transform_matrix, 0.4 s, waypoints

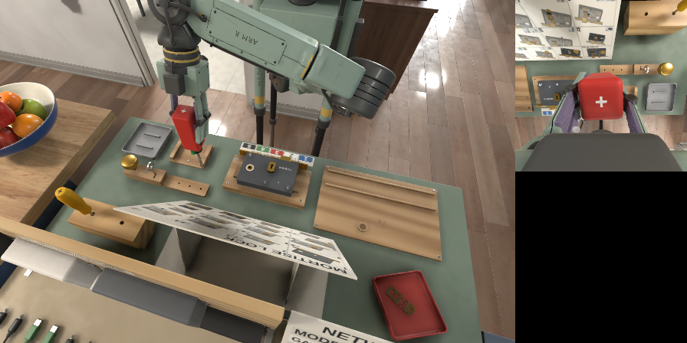R 592 -156 245, 30 0 -95, -2 -100 -1, 43. Base. Camera 931 109 687, -51 -17 -84, -28 96 -2
matrix: 0.954 -0.024 0.298 0.592 -0.025 -1.000 -0.001 -0.156 0.298 -0.007 -0.955 0.245; gripper: 0.043
base: 0.000 0.000 0.000

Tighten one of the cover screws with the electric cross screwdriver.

matrix: 0.957 -0.029 0.289 0.520 -0.030 -1.000 0.000 -0.086 0.288 -0.009 -0.957 0.243; gripper: 0.030
base: 0.000 -0.001 0.000
